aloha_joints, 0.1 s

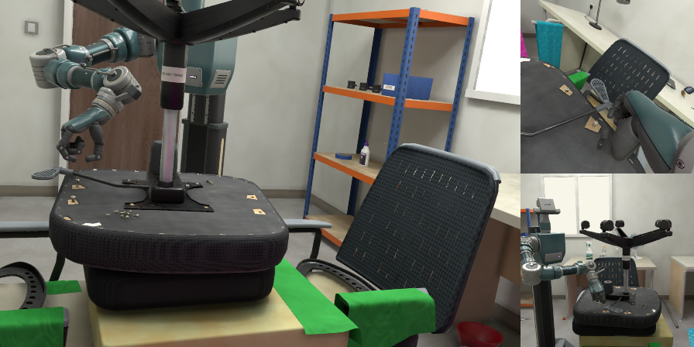R joints 70 17 -87 96 29 -91 109, 583 56 867, 14 14 -98, 89 -46 6, 9, tips 17 30 106, 18 64 107, 6 44 74, -10 40 66, -21 39 59. Torso joints 672. Camera 1526 888 1144, -91 -37 -21, -40 91 11
[1.224, 0.297, -1.516, 1.677, 0.502, -1.596, 1.902, 0.10, 0.017, 0.030, 0.106, 0.018, 0.064, 0.107, 0.006, 0.044, 0.074, -0.010, 0.040, 0.066, -0.021, 0.039, 0.059, 0.672]

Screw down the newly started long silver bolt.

[1.207, 0.238, -1.516, 1.627, 0.477, -1.706, 2.052, 0.10, 0.017, 0.030, 0.106, 0.017, 0.064, 0.107, 0.006, 0.044, 0.075, -0.010, 0.040, 0.066, -0.021, 0.039, 0.059, 0.672]
